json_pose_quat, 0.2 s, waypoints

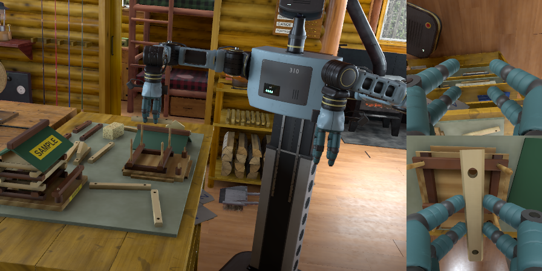R 456 -344 185, 1 0 -100, -87 -50 -1, 16, tips 19 -16 130, 19 16 130, -19 16 130, -19 -16 131. L 503 286 237, 0 0 -100, 93 37 0, 32, tips 19 24 131, 19 -24 131, -19 -24 131, -19 24 131. Base. Camera 1538 540 629, -80 -49 -34, -54 84 8
{"right": {"position": [0.456, -0.344, 0.185], "rotation": [0.002, -0.866, 0.500, -0.003], "gripper": 0.016, "thumb": [0.019, -0.016, 0.130], "index": [0.019, 0.016, 0.130], "middle": [-0.019, 0.016, 0.130], "ring": [-0.019, -0.016, 0.131]}, "left": {"position": [0.503, 0.286, 0.237], "rotation": [0.001, 0.560, 0.829, 0.000], "gripper": 0.032, "thumb": [0.019, 0.024, 0.131], "index": [0.019, -0.024, 0.131], "middle": [-0.019, -0.024, 0.131], "ring": [-0.019, 0.024, 0.131]}, "base": [0.000, 0.000, 0.000]}

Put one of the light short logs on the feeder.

{"right": {"position": [0.457, -0.343, 0.185], "rotation": [0.001, -0.866, 0.500, -0.003], "gripper": 0.001, "thumb": [0.019, -0.003, 0.126], "index": [0.019, -0.007, 0.120], "middle": [-0.019, -0.007, 0.120], "ring": [-0.019, 0.008, 0.119]}, "left": {"position": [0.504, 0.287, 0.236], "rotation": [0.002, 0.560, 0.828, -0.001], "index": [0.019, -0.024, 0.130]}, "base": [-0.026, -0.002, -0.023]}
